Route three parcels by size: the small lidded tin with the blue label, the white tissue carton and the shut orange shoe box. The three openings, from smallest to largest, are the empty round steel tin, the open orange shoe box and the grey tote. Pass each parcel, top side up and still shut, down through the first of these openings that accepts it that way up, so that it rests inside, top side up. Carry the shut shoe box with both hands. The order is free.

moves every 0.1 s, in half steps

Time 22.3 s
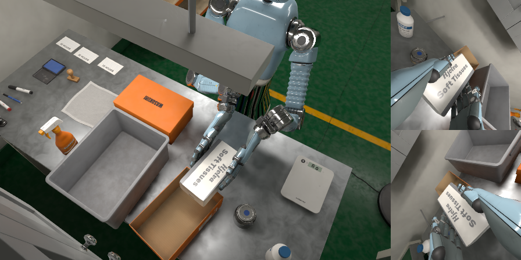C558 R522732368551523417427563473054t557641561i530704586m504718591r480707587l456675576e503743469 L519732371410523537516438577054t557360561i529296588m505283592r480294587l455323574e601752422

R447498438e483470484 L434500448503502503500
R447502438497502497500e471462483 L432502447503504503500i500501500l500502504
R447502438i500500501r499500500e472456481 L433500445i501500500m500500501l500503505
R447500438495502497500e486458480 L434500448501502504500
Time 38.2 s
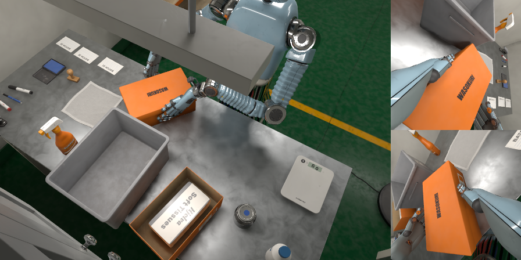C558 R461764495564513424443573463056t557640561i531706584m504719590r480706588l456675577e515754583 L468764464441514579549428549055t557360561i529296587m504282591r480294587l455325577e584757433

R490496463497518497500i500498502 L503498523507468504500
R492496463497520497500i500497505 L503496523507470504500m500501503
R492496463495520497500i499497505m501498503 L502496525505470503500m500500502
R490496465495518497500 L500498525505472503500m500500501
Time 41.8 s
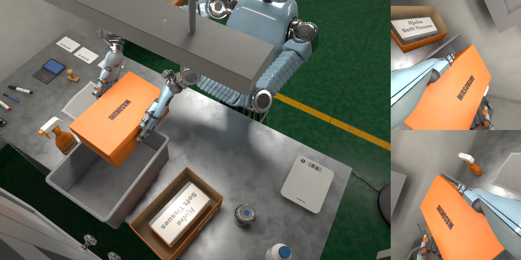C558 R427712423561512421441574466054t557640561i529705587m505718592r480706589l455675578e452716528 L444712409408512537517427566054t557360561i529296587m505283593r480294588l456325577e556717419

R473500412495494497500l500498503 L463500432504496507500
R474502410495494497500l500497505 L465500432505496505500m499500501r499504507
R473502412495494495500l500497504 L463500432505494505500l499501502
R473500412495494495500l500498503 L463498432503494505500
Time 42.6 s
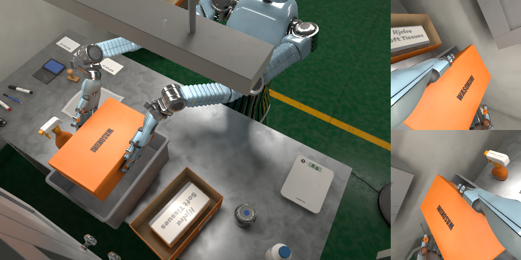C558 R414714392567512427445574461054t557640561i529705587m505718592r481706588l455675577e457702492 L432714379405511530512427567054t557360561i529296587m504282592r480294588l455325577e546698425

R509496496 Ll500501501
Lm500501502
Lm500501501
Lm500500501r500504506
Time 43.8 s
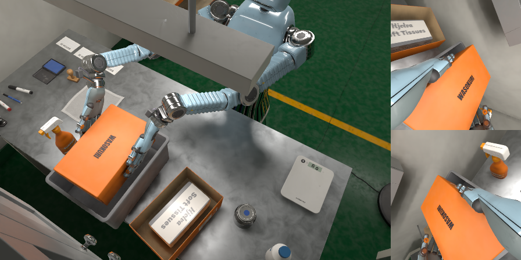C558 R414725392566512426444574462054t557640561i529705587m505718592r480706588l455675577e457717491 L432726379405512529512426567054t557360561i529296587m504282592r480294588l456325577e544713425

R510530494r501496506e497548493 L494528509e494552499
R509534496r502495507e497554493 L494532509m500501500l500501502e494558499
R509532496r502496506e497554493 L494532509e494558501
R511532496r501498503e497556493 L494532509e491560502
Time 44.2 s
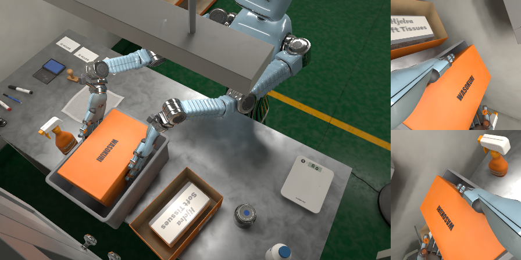C558 R413734392566512426444574462054t557640561i529705587m505718592r481705589l455675577e456728490 L431734379405512529511426567054t557360561i529296587m504283592r480294588l456325577e543725425

R511528496r500499502e498556491 L496528509l499501502e491560504
R511518496e498548489 L496516509m500500501e489550504
R511500496e500526492 L496500509e492524508
hold
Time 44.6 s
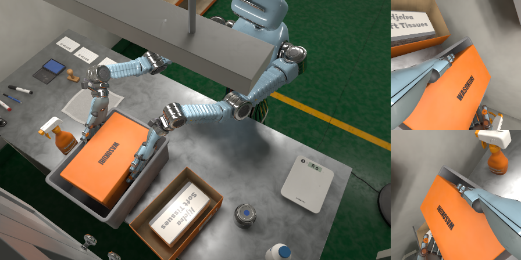C558 R414739392566512426444574462054t557640561i529705587m505718592r480706588l455675576e455737489 L431739379405512529511426567054t557360561i529296587m504282592r480294588l455325577e541735425

Rr501498503 L495492511501502506500
Rl500498504
R507500496495498495500 Lm500500501l500501501
R509498496
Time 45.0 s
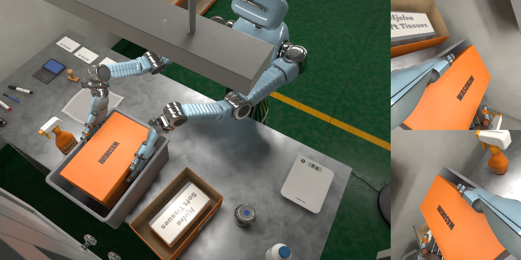C558 R414739392566512426444574462054t557640561i529705587m505718592r481706587l455676576e455737489 L432739380405511529512427567054t557360561i529296587m505282592r480294588l455325577e541735426

hold
R514514495496498499500r500498504 L493512511502502500500
R518544494501498504500 L488544516499502496500m500500499r500504507l500501502e504510499
R520566492503498507500 L485566519495502495500e508516494
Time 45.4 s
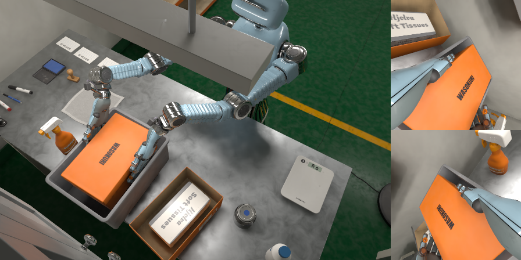C558 R415742392566514426443573462054t557640561i529705587m505718592r480706587l455676576e456740490 L431741380405514529510428568055t557360561i529296587m505282592r480294587l455325576e541736426

R521570490503498507500r500498503 L486570517495502495500m500501500e507514497
R520566492501498504500r500498502 L488564516497504495500m500500501e504510499
R515558495500498502500l500497505 L491558514500504498500m500500501l500501503e504512499
R514550495r501498503 L493548511e507512497
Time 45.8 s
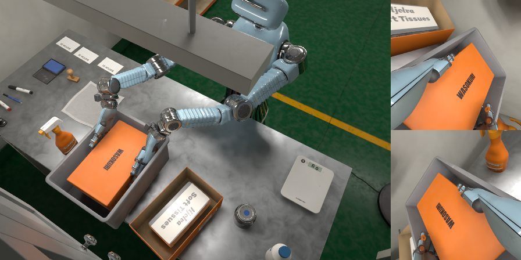C558 R417757391565522427437570466054t557640561i529705587m505718591r480706587l455676576e458749492 L430757382407522528506431572055t557360561i529295587m505281591r480294587l455324576e543738425

R512538494r501498504l501497505 L496536507m500501500e507508496
R512524494 L496520509e503504497
L494508509i500499498m500500501l500501502e500504500
Rl501497506 Lm500501502e498502501
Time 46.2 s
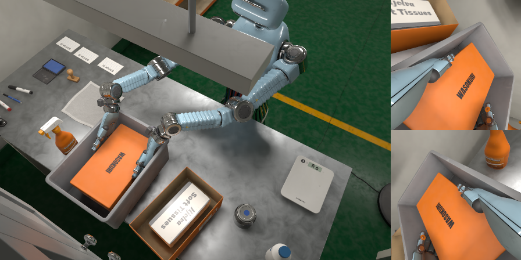C558 R417764391565523427437569466054t557640561i529705587m505718591r480706587l455676576e459752493 L430764382407522528505431572055t557360561i529295586m505282590r480294588l455324576e544739424

Li500501500m500501501
Rl501497505
R507498496497498497500l501496506 L496498509501500502500i500501501
R505500497499498504500 L498500508499500498500m500501502
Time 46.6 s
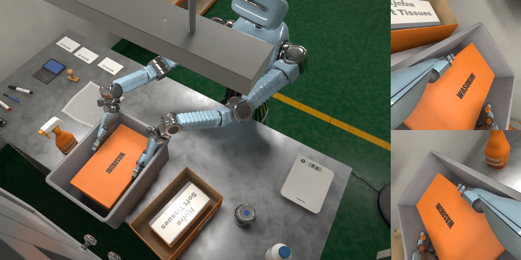C558 R417764391565523427436569466054t557640561i529705587m505718591r480706588l456675577e459752493 L430765382407523527504431573054t557360561i529296586m505282591r480294588l456324576e544739424

R502502500503500507500l500497504 L499500504495500495500m500500501l499501501
R500504502504502509500 L502500500494500492500l499502501
R498502501503502507500r500501498l500499501 L504500499496500493500l500499498
Rr500502497l500501499 Ll500498496
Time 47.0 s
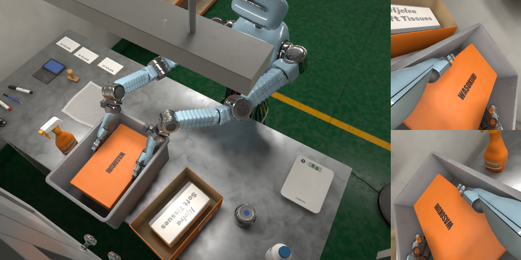C558 R416765391562530428431566469054t557640561i529705587m505718591r481704590l456673581e459752493 L430765382408530526500435576054t557360561i529296587m505282592r480298594l455327581e542737425

Rl500502496 Lr500497495
Rl500502496 Lr500496494l500498496
L502500500
Lr500499498
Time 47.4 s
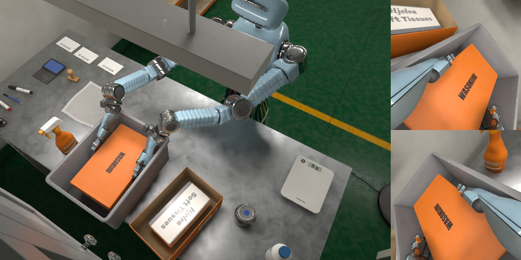C558 R416765391562530427431566468054t557640561i529705587m505718591r481706588l456675577e459752493 L430765382408530526500435576054t557360561i529296587m505282592r480294589l456326580e542738425

hold
hold
R500476502 L500476502
R499452504 L500452502
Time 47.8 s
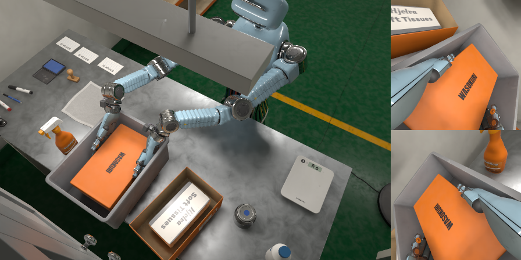C558 R416764391562530427432566468054t557640561i529705587m505718591r481706588l456675576e459751493 L430764382408530526500435576054t557360561i529296587m505282592r480294588l456326580e542737425

R499440504500500502500 L501442502
R500442502 L501442502
R498434501 L500432500l499498496
R498422501 L502422500l499499497
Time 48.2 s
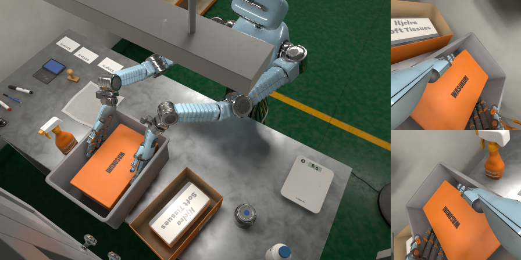C558 R415750392562530427431565468054t557640561i529705587m505718591r481706588l456675576e457745492 L430750382408530526500434576054t557360561i529296587m505282592r480294588l456326579e541730424

R499414504 L506414501
R503412505 L506412499l500500499
R507410506 L507410504l500500499
R511408507 L510408509l500500499
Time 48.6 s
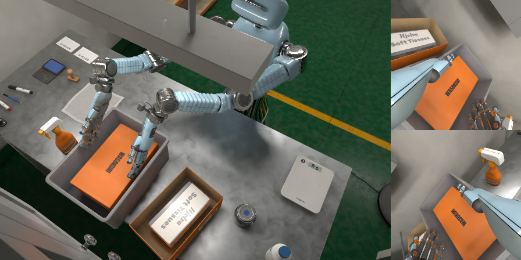C558 R416731393562530427431565468054t557640561i529705587m505718591r481706588l456675576e455733488 L431731383408530526500434576054t557360561i529296587m505282592r480294588l456328583e540719424

R512406509 L512406509l499497494
R512406509 L512406509
R512406509 L512406511
R512414509 L510412511
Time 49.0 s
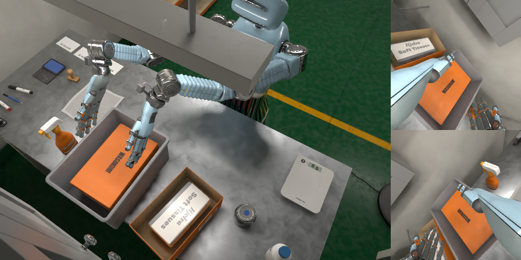C558 R418713394562530427431565469054t557640561i529705587m505718591r481706588l456675576e455720485 L433713384408530526500434576054t557360561i529296587m505282592r480294588l456327582e539705427

R509446506 L506446508
R503482503
L499502498
hold
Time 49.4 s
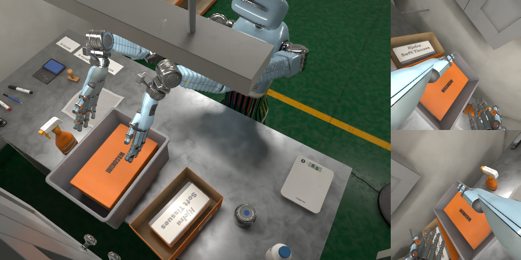C558 R419704395562530427431565469054t557640561i529705587m505718591r481706588l456675576e455715485 L434704385408530526500434576054t557360561i529296587m505282592r480294588l456327582e539699429

hold
hold
hold
hold
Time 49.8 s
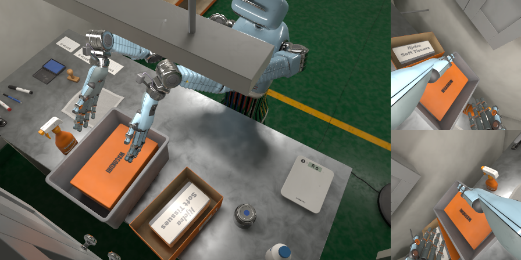C558 R419704395562530427431565468054t557640561i529705587m505718591r481706588l456675576e455715485 L434704385408530526500435576054t557360561i529296587m505282592r480294588l456327582e539699429

L502498500
hold
hold
hold
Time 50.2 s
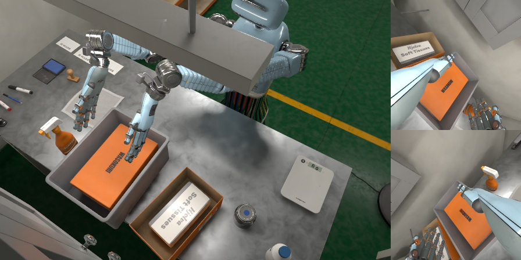C558 R419704395562530427431565468054t557640561i529705587m505718591r481706588l456675576e455715485 L435704385408530526500435576054t557360561i529296587m505282592r480294588l456327582e539699429

hold
hold
hold
hold
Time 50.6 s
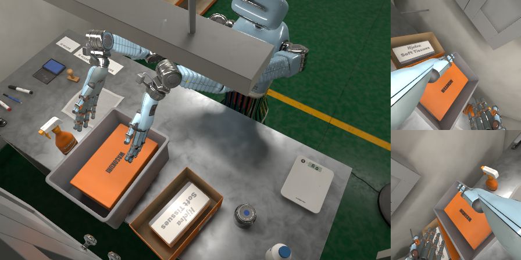C558 R419704395562530427431565468054t557640561i529705587m505718591r481706588l456675576e455715485 L435704385408530526500435576054t557360561i529296587m505282592r480294588l456327582e539699429

done
